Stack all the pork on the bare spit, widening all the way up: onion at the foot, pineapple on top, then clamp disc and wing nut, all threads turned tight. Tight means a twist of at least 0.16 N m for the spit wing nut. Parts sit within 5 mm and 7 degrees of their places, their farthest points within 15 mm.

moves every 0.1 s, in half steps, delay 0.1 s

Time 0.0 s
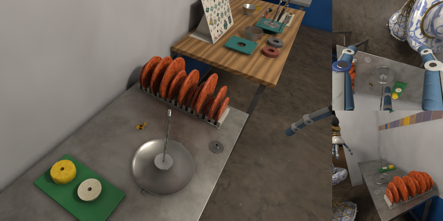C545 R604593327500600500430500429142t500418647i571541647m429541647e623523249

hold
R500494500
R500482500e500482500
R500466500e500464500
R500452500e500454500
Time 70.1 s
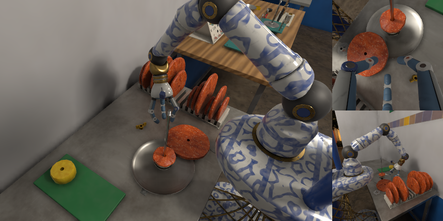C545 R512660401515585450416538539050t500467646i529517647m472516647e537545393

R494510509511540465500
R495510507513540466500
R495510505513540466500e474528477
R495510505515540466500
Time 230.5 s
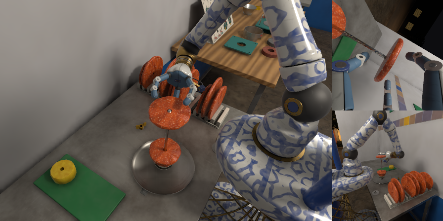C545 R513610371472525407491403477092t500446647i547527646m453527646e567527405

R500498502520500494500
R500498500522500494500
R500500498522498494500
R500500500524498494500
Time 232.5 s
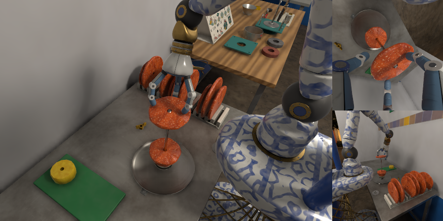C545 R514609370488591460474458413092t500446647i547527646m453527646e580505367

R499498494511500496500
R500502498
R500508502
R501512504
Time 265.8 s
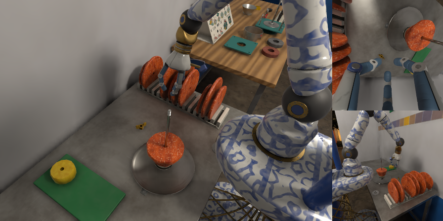C545 R516628414481595477430470435030t500477647i521512647m480512647e570514385

R477460608503548494500t500501500i499499500m501499500e481516515
R474462609503550494500t500501500i499500500e474520519
R471468606503552496500e471526525
R471474606503552496500
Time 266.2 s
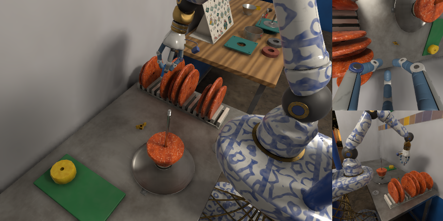C545 R511619436478596485411474463026t500479647i518511647m482510647e566517389

R471482608503552494500
R469492604503552494500
R468502600505552497500
R469514598505550497500
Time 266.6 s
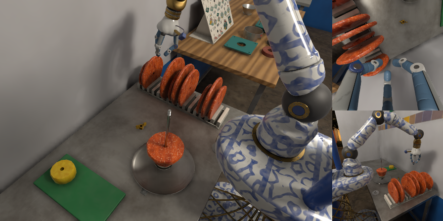C545 R505616459478597495402478499026t500479647i518511647m482510647e559525396

R470528592503550494500
R469542584503550494500
R472554570505548497500
R476560559505544497500
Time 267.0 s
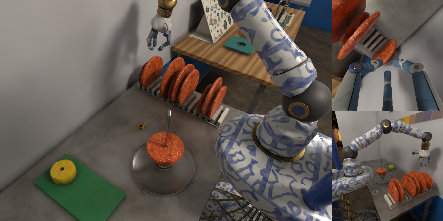C545 R499622478482598503407482533026t500479647i518511647m482510647e550541405

R483556544502536498500
R489546526502526498500
R493530513502514500500
R497516504
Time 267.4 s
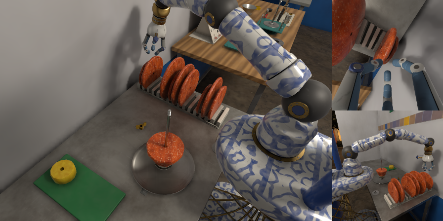C545 R496633486486599508417484553026t500479647i518511647m482510647e546555411

R500506502
hold
hold
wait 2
R500504500
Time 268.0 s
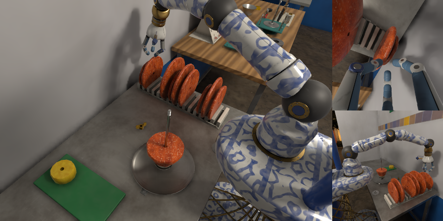C545 R496634486485598509418483554026t500479647i518511647m482510647e545557412

R502510502
R502520502
R502530502
R502540502
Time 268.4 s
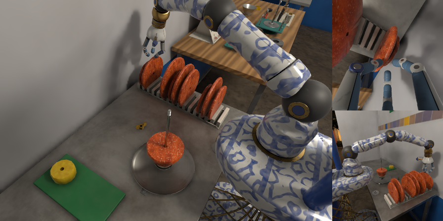C545 R496637487485598509417483554026t500479647i518511647m482510647e545558412

R502542502
R500536500
R500524500
R500514498
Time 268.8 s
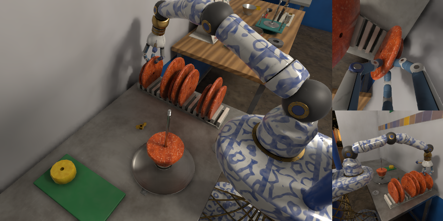C545 R496645487485599509417483554026t500479647i518511647m482510647e545561413

hold
R500502500
hold
R500500500500502498500t500505500i496497500m505497500
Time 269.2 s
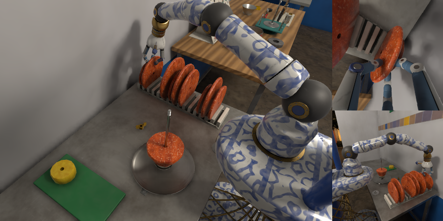C545 R496646487485598509417483554026t500479647i518511647m482510647e544562413

hold
Rt500505500i496497500m505497500
Rt500501500i495497500m505497500
Rm506497499
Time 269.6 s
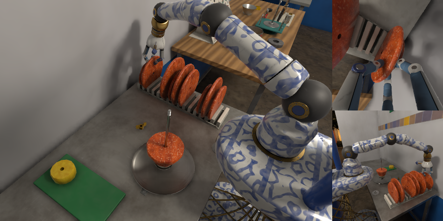C545 R496646487486599509418483554018t500483647i515509647m485509647e544562413

Ri495497499m506496499
Ri494496499m506496499
Rt500501499m506496499
Ri495496499m506496499
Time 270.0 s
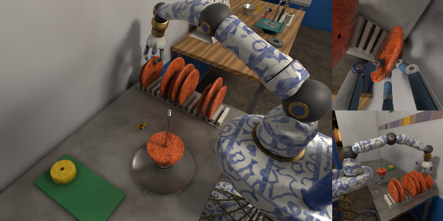C545 R496646487486599509418483554012t500481648i510507647m490507648e544562413

Ri495496499m506496499
Ri496497499m503497499
Rt500512495i488492492m512492491
Rt500521490i478487483m522486482
Rt500527485i471483474m529482473
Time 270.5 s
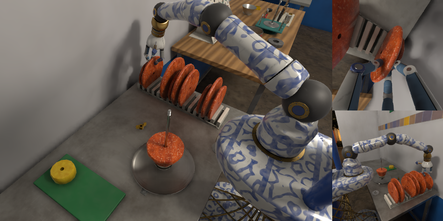C545 R496646487486599509418483554008t500480647i507505647m494505648e544562413

Ri473483475
Ri473483476m528482475
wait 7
R500492500
R500486500
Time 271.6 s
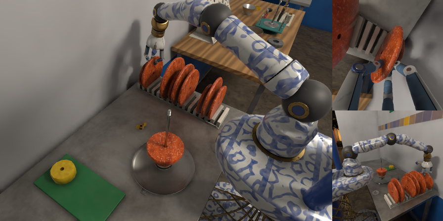C545 R496646487486599509418484554004t500483646i506504646m495504646e544563413

R502476500
R500466500
R500450498
R497440495
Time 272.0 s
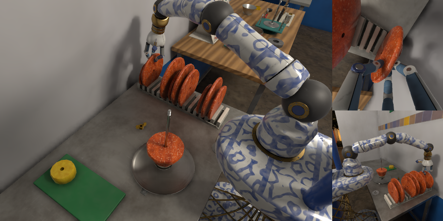C545 R496641487486599509418484554004t500483646i506504646m495504646e545561413

R493428486
R486418479
R480404468
R477398461
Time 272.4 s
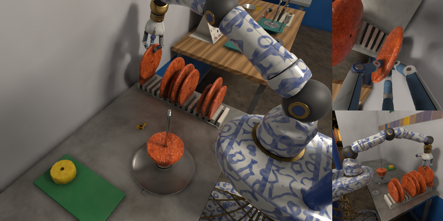C545 R494626484486599509418483554004t500483646i506504646m495504646e545554410

R483402460498500498500
R497416465497500495500
R519448477494498491500
R536482491492500488500
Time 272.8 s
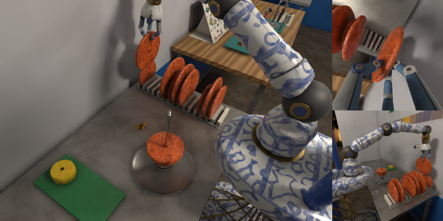C545 R492607476488599508417485554004t500483646i506504646m495504646e545545404

R550524506492500488500e501504504
R555552513494500489500
R552574514494500491500
R546580513493500493500
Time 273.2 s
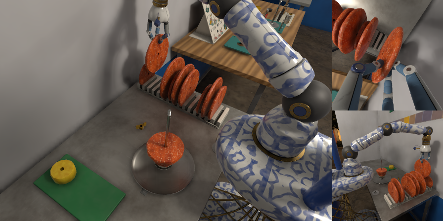C545 R502614477496600503417495555004t500483646i506504646m495504646e546545405

R533572509495500493500
R524556505
R512534502
R506516501
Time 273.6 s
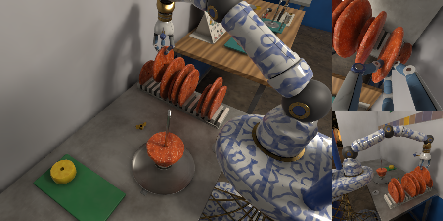C545 R509628478500600500416500555004t500483646i506504646m495504646e546549408

hold
R500500498498500498500
R500498498
hold
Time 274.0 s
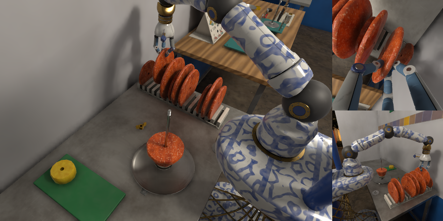C545 R509630478500600500416501555004t500483646i506504646m495504646e546550408

hold
hold
R498502500
R496510501
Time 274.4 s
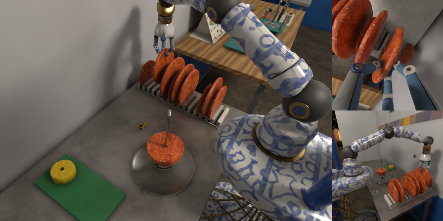C545 R509630479501600500416501555004t500483646i506504646m495504646e546550408

R493520503498502498500
R493526503
R495526503498502498500
R498520502
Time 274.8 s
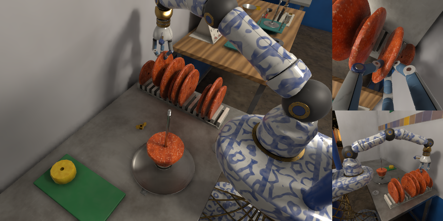C545 R507635479502600499417502556004t500483646i506504646m495504646e545554410

R500514500
R500508500
hold
hold
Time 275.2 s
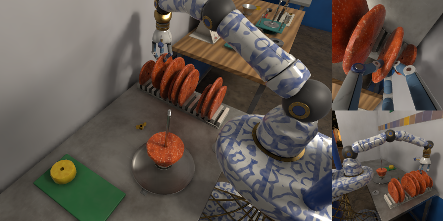C545 R507638479502600499417502556004t500483646i506504646m495504646e544557411

hold
R498498502502500502500
R493498503
R489500506503500505500
R486500509503500505500
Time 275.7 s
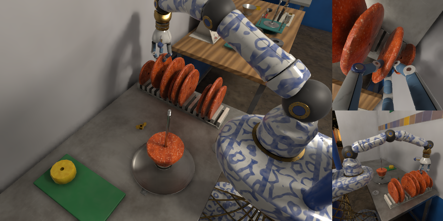C545 R506638480501600499417501556004t500483646i506504646m495504646e544557411

R486496509503500505500
R488496508503500505500
R493496505
hold
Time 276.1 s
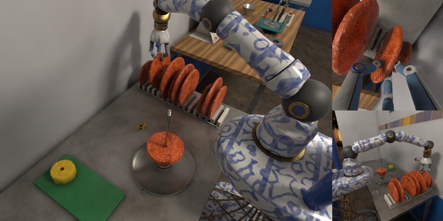C545 R504638482498600502417497556004t500483646i506504646m495504646e544559411

R502498498
R507502495
R512504492500500500500
R514504491
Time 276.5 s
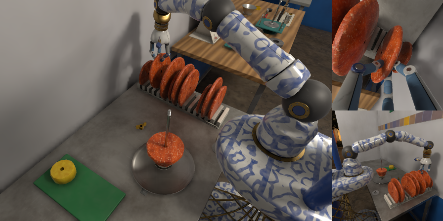C545 R504639481498600502417497556004t500483646i506504646m495504646e544558411

R516506489498500498500
R519504487
R514504491498500498500
R509502494498500498500
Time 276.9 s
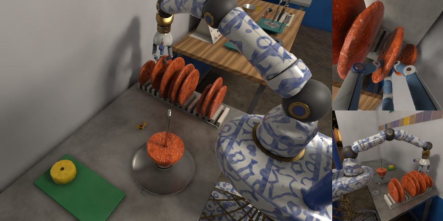C545 R508640479499600501417498556004t500483646i506504646m495504646e545554410

R505500497
hold
R502496498
hold
Rt500529483i469482471m531481470
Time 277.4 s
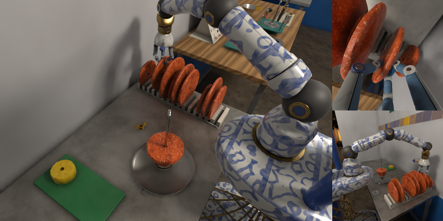C545 R509641478499600500417499556004t500483646i506504646m496504646e545554409

R500504498t500532479i466480465m534479464
R500510498i465479464m535479462
R500518500t500532478
R500524500t500526485i472483475m528483474
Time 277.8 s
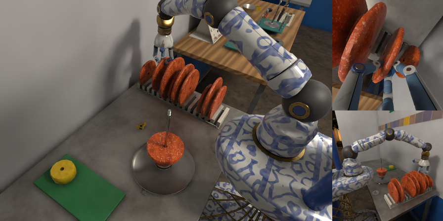C545 R509642478500600500417499556004t500483646i506504645m496504646e544554409

R500520500t500509496i489494493m511493493
R500510498t500499500i500501500m499500500
Rt500499500i501501500m499501500
R502498500t500499499i501501499m499501499
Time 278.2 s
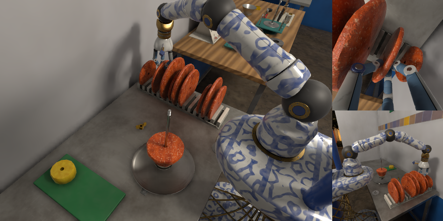C545 R509646478500600500417500556008t500480647i507505646m494505647e544556410

Rt500499499i501500499m499500499
Rt500496499i506503499m494502499
Rt500493499i510505500m488505500
Rt500494500i510505501
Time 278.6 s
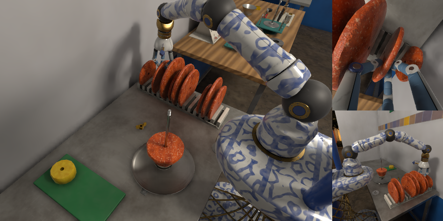C545 R509646478500600500417500556014t500477646i510507645m491506646e544556410

Rt500497500m492504501
hold
hold
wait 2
R500494500
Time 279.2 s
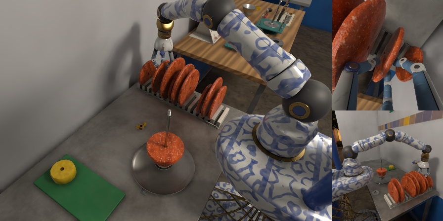C545 R509646478500600500417500556031t500473646i518511646m482511646e544556410

R500484500
R500470500t500501500
R500454498
R500438500t500502500
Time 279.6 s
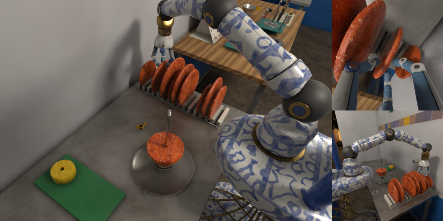C545 R509642478500600500417500556030t500473646i518511646m481511646e545555410

R498426502
R491424506503500505500t500504500
R479430512506500509500t500504500
R463454523509500514500t500502500i497498499m503498499
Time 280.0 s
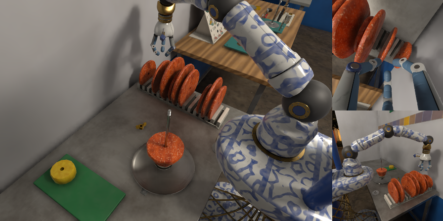C545 R507627479497600502417497556028t500476646i518511646m481511646e547549408

R446478536511498518500t500507497i489493495m511493495
R439512543512498521500t500501500i499499500m502499500
R441534541514498521500t500505498i494497497m506497497
R453546530513500519500t500498502i506504503m494504503
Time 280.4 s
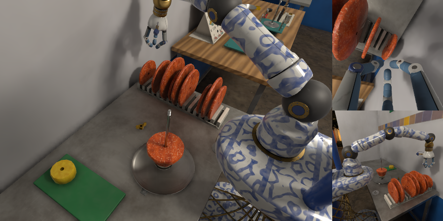C545 R496625487485598510418482554017t500481645i513507644m487507644e547552411

R469546520509500514500m495503502
R486534511
R493520505503500505500
R498508502502500502500
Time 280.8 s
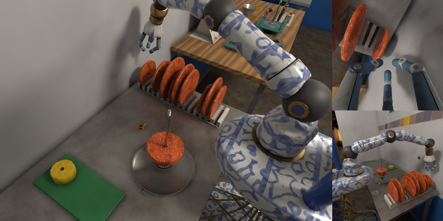C545 R490633491478596515420473553025t500479647i518510647m483510646e546558413

hold
hold
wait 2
R500508500
R500518500
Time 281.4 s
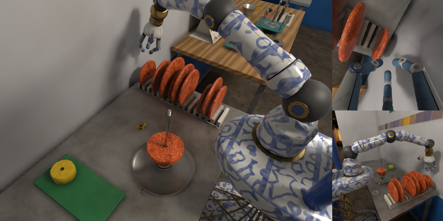C545 R490633491477596515420472553025t500479647i518511647m482511646e546558413

R500532500e492516500
R502542502e492520500
R500548502
R502548502
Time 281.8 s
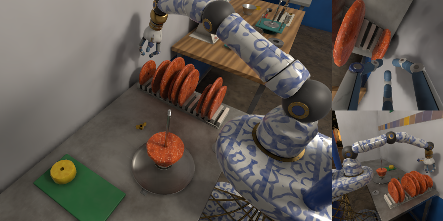C545 R490639491477596515420472553025t500479647i518511647m482511646e545561413

R502550500
R500554500
R500556500
R500552500
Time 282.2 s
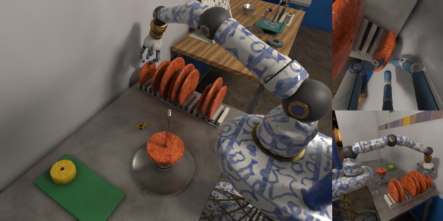C545 R490650491477596515420472553025t500479647i518511647m482511647e544567415

R500542500
R500530500
R500518500
hold
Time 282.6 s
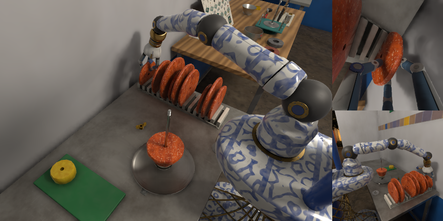C545 R490659491477596515420472553025t500479647i518511647m482511647e544572416

R500502500
Rt500503500i497498500m502498500
Rt500505500i495497500m504497500
Rt500505500
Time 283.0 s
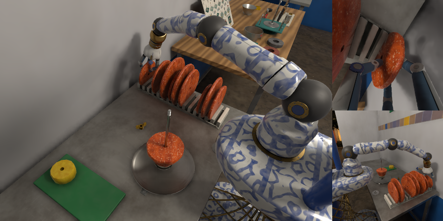C545 R490660491477596515420472553025t500480647i518510647m482510647e544573416

Rt500501500i495497500m504497500
Ri495497500m505497500
Rt500500499i495496499
Ri494496499m506497499
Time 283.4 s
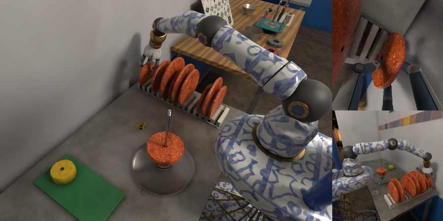C545 R490660491477596515420472553017t500481647i513508648m486508647e544573416

Ri494496499m506496499
Ri499499499m506496499
Rm505496499
Rm506496499
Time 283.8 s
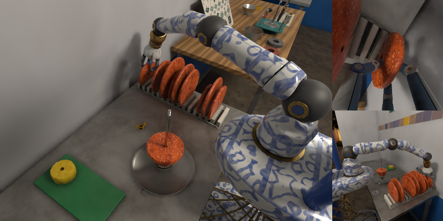C545 R490660491477596515420472553012t500480647i509506648m491506647e544573416

Rt500509496i489493494m510493493
Rt500516492i479487487m518488486
Rt500522488i474484480m524485479
Rt500521489i476485482m523486481
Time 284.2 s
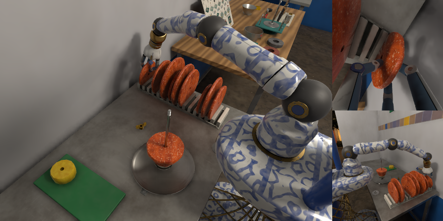C545 R490660491477596515420472553007t500481646i506505646m494504646e544573416

hold
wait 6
R500492500
R500486500
R500474500
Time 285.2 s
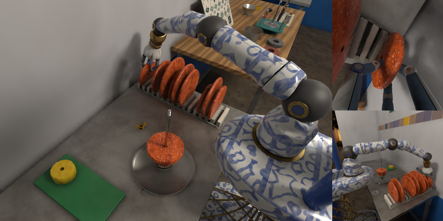C545 R490660491477596515420473553005t500482646i505504645m495504646e544573416

R500464500
R500448498500498502500
R504438493499494506500
R509424485496488511500
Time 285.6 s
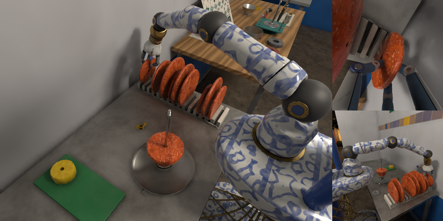C545 R490653491477596515419472552005t500482646i505504646m495504646e544568415

R513414474493482517500
R518404461489476524500
R522402449488470530500
R524404441488466532500e571418494
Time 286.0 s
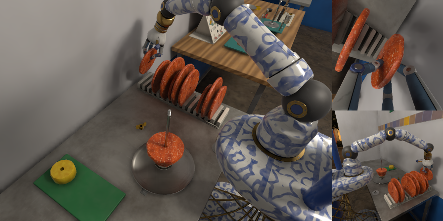C545 R492636486464593508418464544005t500481646i505504645m494503646e552551414

R525408436488468532500e567430491
R524412427486468532500e565438488
R525416423486468530500
R526424420486468530500
